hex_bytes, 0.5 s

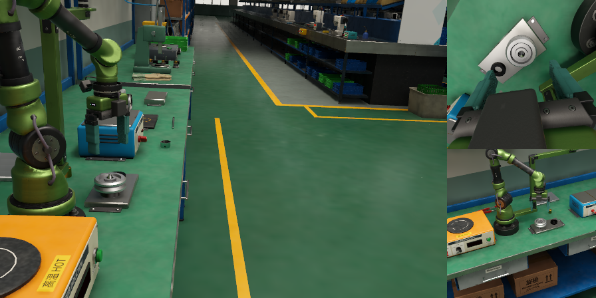R -267 350 1054, 0 100 0, -48 0 -88, 94. Camera 1353, 2 31 95, 100 -5 0

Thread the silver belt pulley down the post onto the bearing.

803801797800800800000
